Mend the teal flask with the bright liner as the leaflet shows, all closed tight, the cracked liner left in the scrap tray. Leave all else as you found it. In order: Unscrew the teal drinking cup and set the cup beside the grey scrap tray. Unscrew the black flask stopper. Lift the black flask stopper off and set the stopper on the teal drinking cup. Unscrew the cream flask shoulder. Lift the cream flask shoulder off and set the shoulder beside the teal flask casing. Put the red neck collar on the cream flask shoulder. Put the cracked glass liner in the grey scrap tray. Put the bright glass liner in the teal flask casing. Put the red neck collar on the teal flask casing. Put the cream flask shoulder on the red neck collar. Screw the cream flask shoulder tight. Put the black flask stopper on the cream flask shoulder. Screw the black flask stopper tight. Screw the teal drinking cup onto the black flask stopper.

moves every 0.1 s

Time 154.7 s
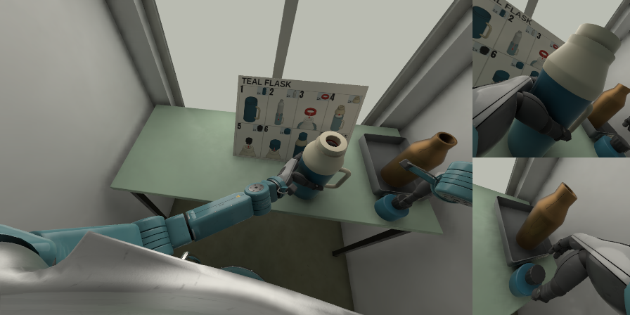C556 R629630306500600500589500546080t515499624i524594626m506594625e631543238 L563633325595531498498501400096t516498626i522383614m505385622e453608269

hold
hold
R501507500t500504500i500497499m500495500
R501514500t500505500i500492499
R500518500t500505500i500496500m500495500
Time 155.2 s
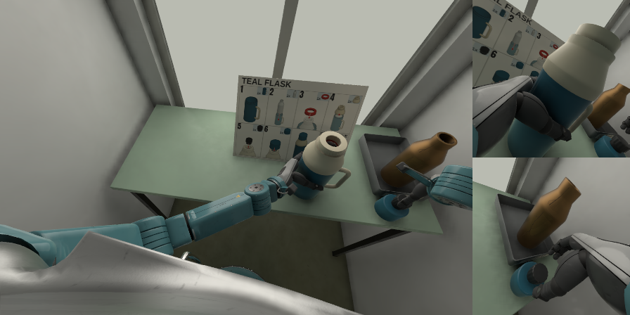C556 R629633306500600501589500546071t515503624i524588625m506589625e631544239 L563633325595531498498501400096t516498626i522383614m505385622e454608269

R499518500t500505500i500494500m500495500
R500517501t500505500
R500515500t500501500i499500500m500499500
R500509500t501511500i499495500m500495500
Rt500502500i500499500m500499500
